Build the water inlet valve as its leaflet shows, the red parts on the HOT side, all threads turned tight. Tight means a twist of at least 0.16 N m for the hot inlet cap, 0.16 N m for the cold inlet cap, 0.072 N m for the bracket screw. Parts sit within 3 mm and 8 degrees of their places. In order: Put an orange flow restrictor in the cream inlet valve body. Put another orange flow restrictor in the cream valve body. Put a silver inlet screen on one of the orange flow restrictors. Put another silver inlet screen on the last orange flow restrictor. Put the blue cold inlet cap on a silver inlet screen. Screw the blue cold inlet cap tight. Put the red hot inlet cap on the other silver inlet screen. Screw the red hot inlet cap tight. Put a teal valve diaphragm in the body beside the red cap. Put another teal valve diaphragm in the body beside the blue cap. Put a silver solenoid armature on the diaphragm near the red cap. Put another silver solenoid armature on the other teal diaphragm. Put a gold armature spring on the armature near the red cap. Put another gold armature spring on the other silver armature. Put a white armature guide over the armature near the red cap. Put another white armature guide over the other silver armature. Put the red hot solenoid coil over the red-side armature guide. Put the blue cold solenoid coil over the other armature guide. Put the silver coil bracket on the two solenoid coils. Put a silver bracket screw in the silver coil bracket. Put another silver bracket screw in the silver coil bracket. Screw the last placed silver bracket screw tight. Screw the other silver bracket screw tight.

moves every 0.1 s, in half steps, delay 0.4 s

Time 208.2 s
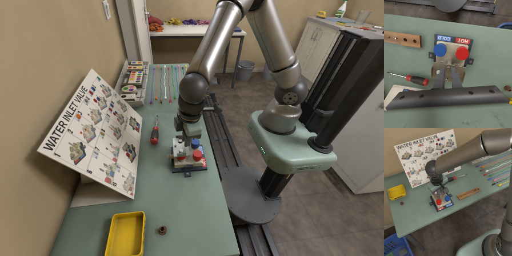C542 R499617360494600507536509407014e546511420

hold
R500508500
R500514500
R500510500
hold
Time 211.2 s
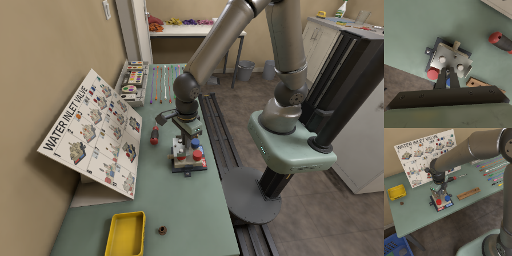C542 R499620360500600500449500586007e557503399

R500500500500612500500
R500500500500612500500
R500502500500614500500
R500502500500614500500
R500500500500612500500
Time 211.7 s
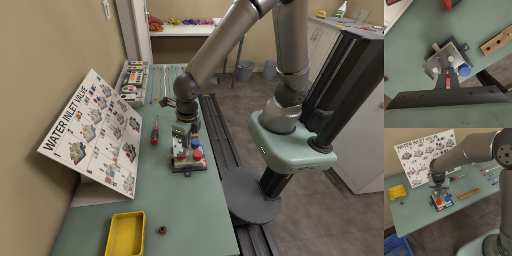C542 R499620360500600500543500590007e560503393

R500500500500612500500e506500488
R500502500498612501500
R500502500498612501500
R500502500500606500500
R500502500502566499500
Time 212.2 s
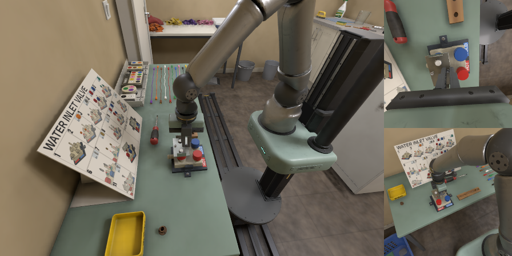C542 R500621360500600500600500494007e562502387

hold
R500500500500502500500
hold
R500500500500500500510
R500500500500500500507
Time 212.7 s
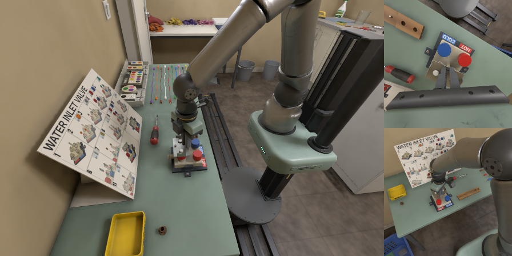C542 R500621360500600500563500422007e564503383

hold
hold
R500500500500492500500
R500500500500452500500
R500500500500410500500
R498500501500394500500
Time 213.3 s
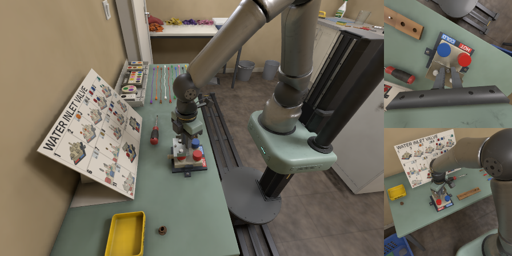C542 R500621360500600500562500422014e564503383

R498500501500390500500
R500500500500390500500
R502500499500390500500
R500500500500390500500
R500500500500390500500
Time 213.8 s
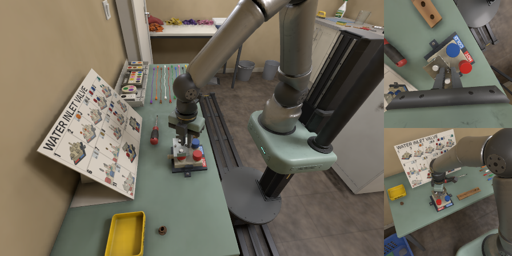C542 R500621360500600500591500458014e563502385

R500502500500390500500
R500502500500390500500
R500500500500390500500e486502527
R500500500500390500500
R500500500500390500500
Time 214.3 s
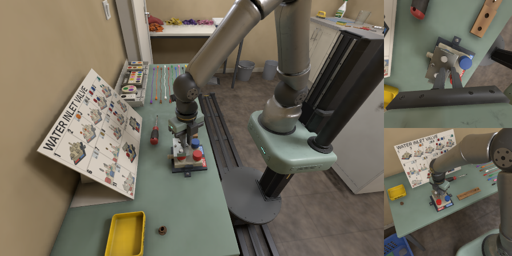C542 R499621360500600500575500566014e561502390

R500500500500390500500
R500500500502390499500
R500500500502390499500
R500500500500390500500
R500500500500390500500
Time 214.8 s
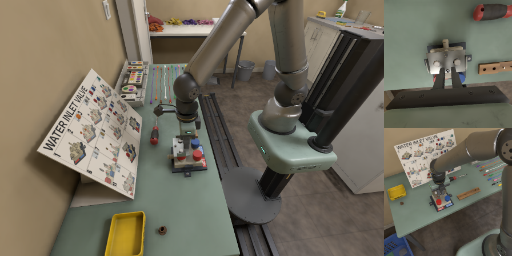C542 R499621360500600500479500598014e558503397

R500500500500390500500
R500500500500390500500
R500500500500390500500e481514536
R500500500500390500500
R498500501500390500500
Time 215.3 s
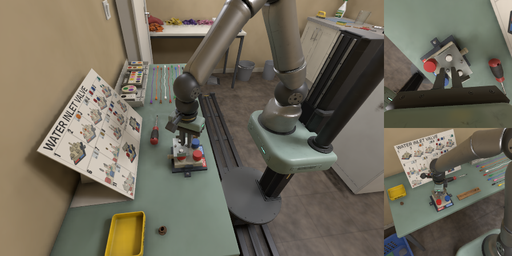C542 R500621360500600500404500529014e555504403

R500500500500390500500
R500500500500390500500
R500502500500390500500
R500502500500390500500
R500500500500390500500
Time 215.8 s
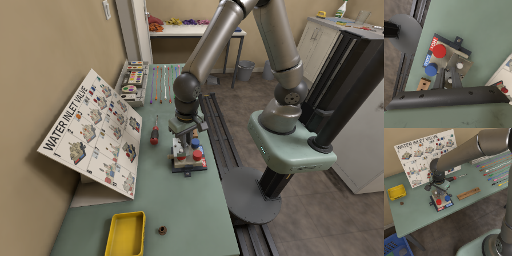C542 R500621360500600500428500431014e550508413

R500500500500390500500
R500500500500398500500
R500500500500438500500
R500500500500478500500
hold
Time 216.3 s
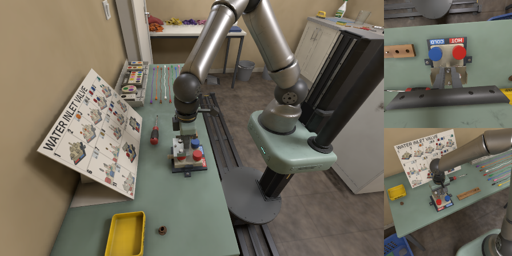C542 R499621360500600500515500401014e544514423

hold
R500500500500502500486
hold
hold
hold
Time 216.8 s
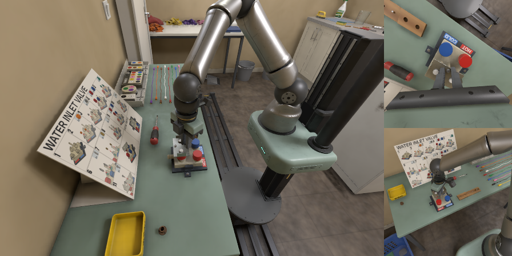C542 R499621360500600500568500427014e541518428

R500500500500508500500
R500500500500546500500e507490487
R500500500500588500500
R500500500500608500500
R500500500500610500500
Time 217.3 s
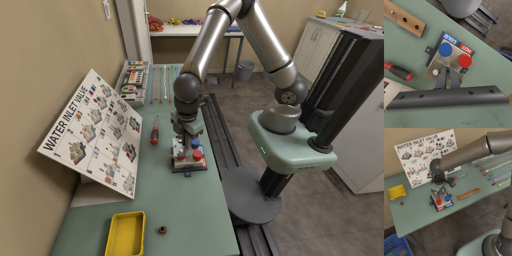C542 R499621360500600500568500427008e541518428

R500500500502610499500
R500500500502610499500
R500500500500610500500
R500500500501610502500
R500500500500610500500
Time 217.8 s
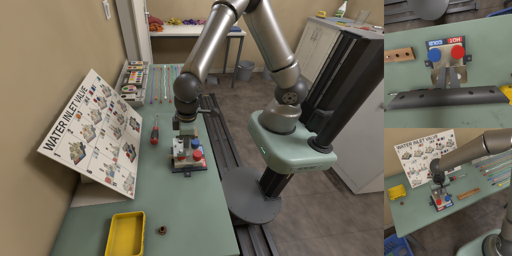C542 R499621360500600500497500400008e546512420

R500500500500610500500
R500500500500610500500
R500500500500610500500
R500500500500610500500
R500500500502610499500
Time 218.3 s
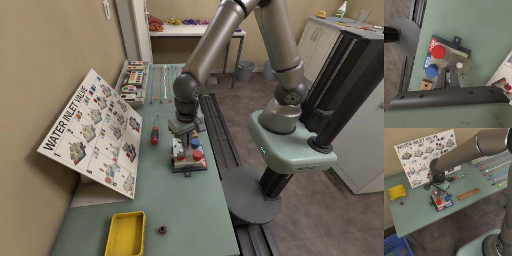C542 R499621360500600500411500454008e551506409

R500500500502610499500e508496481
R500500500500610500500
R500500500500610500500
R500500500500610500500
R500500500500610500500
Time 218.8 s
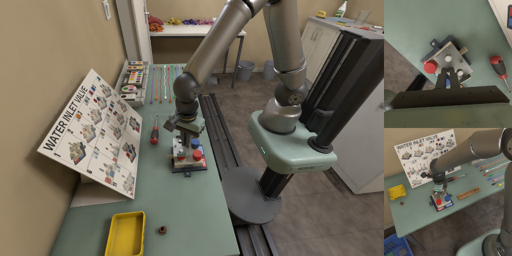C542 R500621360500600500416500555008e556504401

R500500500500610500500
R500500500500610500500
R500500500500610500500
R498500501500610500500
R498500501500610500500
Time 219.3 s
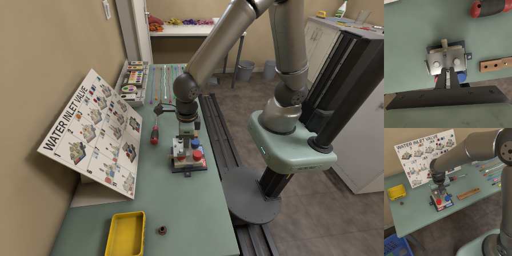C542 R500621360500600500507500600008e558503395

R500500500501610502500
R500500500501610502500
R500500500500610500500
R500500500500610500500
R500500500500610500500
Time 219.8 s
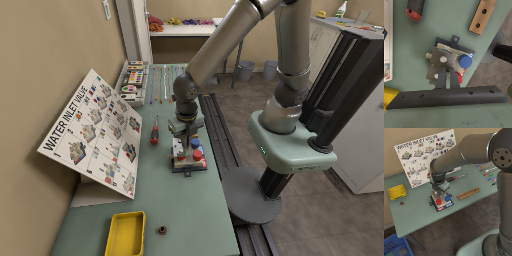C542 R500621360500600499590500543008e561502389

R500500500500604500500e506502488
R500500500500564500500
R500500500500520500500
hold
R500500500500500500500
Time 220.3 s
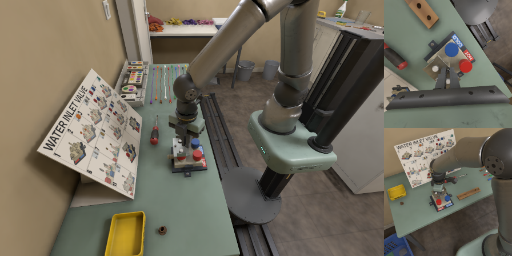C542 R499621360500600500582500443008e564503383

R500500500500500500510
R500500500500500500506
R500500500500492500500
R500500500500454500500
R500500500500412500500
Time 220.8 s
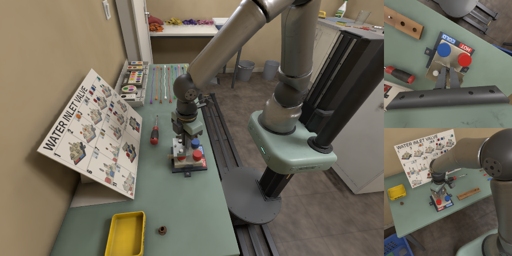C542 R499621360500600500562500422008e564503382

R500500500500392500500
R500500500500390500500
R498500501500390500500
R500500500500390500500
R500500500500390500500
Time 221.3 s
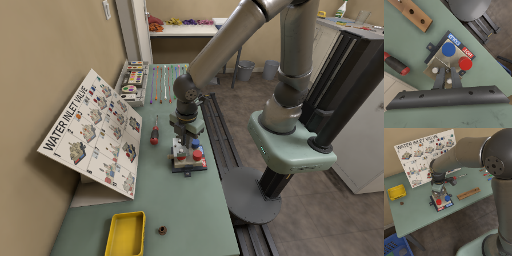C542 R499621360500600500585500448014e563503384

R500500500500390500500
R500500500500390500500
R500500500500390500500
R501500502502390499500
R500500500502390499500e485502525
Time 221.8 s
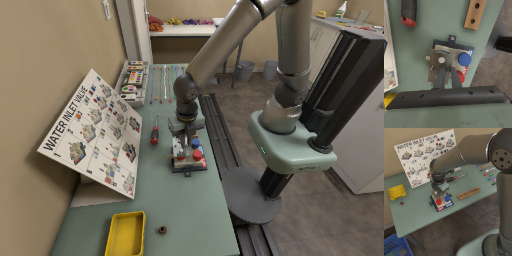C542 R499621360500600500587500549014e561502390

R500500500500390500500
R498500501500390500500
R500502500500390500500
R500502500500390500500
R502500499500392500500
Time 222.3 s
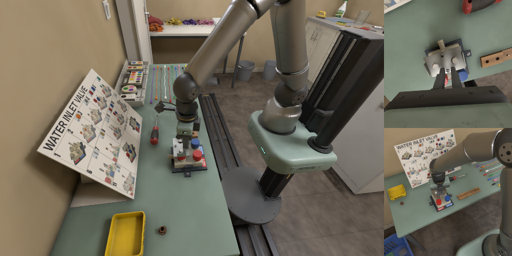C542 R500621360500600500500500600014e558503395

R500498500500392500500
R500500500500390500500
R500500500500390500500
R500500500500390500500e481514536
R500500500500390500500
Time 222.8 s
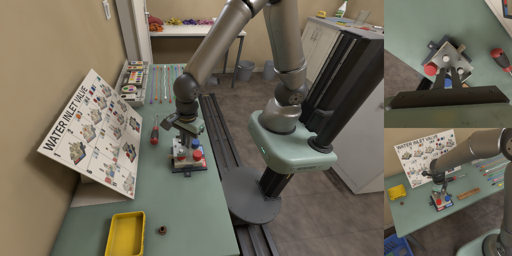C542 R500621360500600500413500550014e555504402

R498502501500390500500
R500500500500390500500
R500500500500392500500
R500500500500392500500
R500500500500390500500
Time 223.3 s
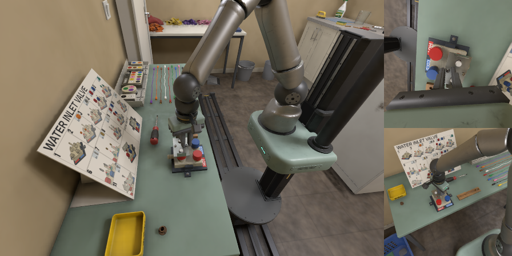C542 R499621360500600500414500449014e551507411

R500500500500390500500
R500502500500390500500
R500502500500398500500
R500500500500438500500
R500500500500478500500
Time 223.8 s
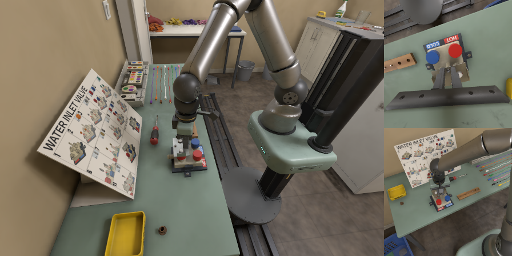C542 R499621360500600500502500400014e545512420

hold
hold
R500500500500502500486
hold
hold
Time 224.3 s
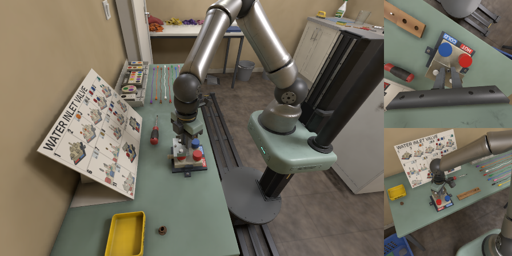C542 R499621360500600500567500426014e541518428

hold
R500500500500508500500
R500500500500546500500
R500500500500588500500e519478472
R500500500500606500500
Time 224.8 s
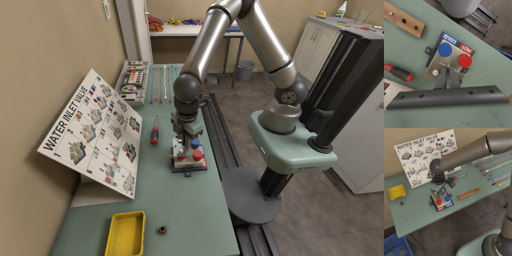C542 R500621360500600500566500425008e541518428

R500500500500610500500
R500500500502610499500
R500500500502610499500
R500500500501610502500
R500500500501608502500
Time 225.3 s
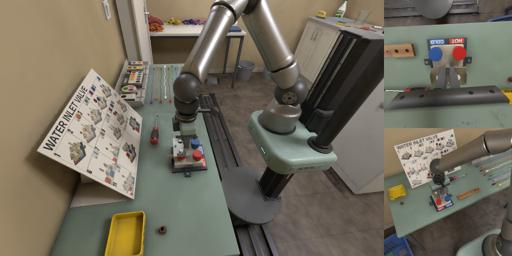C542 R500621360500600500516500401008e544514422

R500500500500608500500
R500500500500610500500
R500500500500610500500
R500500500500610500500
R500500500500610500500
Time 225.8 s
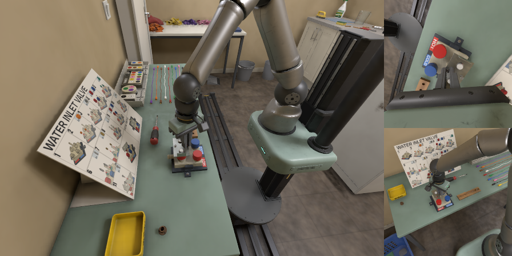C542 R500621360500600500416500445008e550507411

R500500500500608500500
R500500500500610500500
R500500500500610500500e508496481
R500500500500608500500
R500500500500610500500
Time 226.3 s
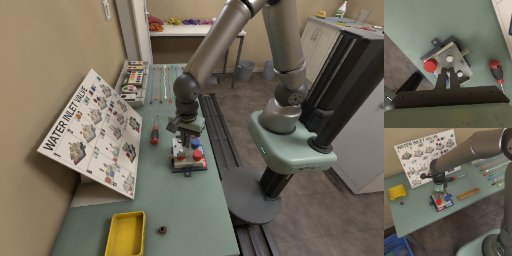C542 R500621360500600500411500546008e555504402

R500500500500610500500
R500500500500608500500
R500500500500610500500
R500500500500610500500
R500500500500610500500
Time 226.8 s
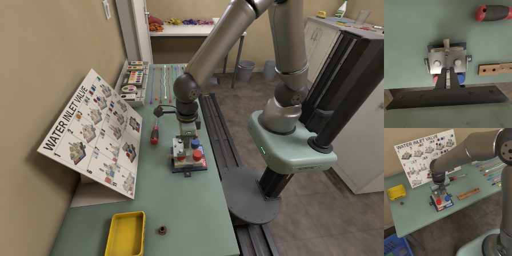C542 R500621360500600500497500600008e558503396

R500500500500610500500
R500500500500610500500
R500500500500608500500
R500500500500608500500
R500500500500610500500
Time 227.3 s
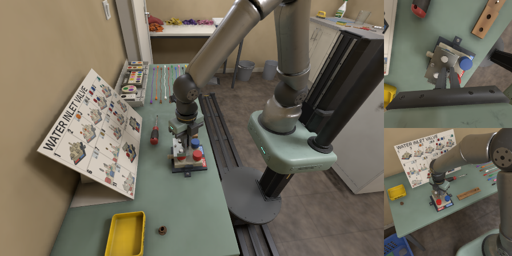C542 R500621360500600500585500552008e561503390

R500500500500610500500e507500487
R500500500500602500500
R500500500501562502500
R500500500501522502500
hold
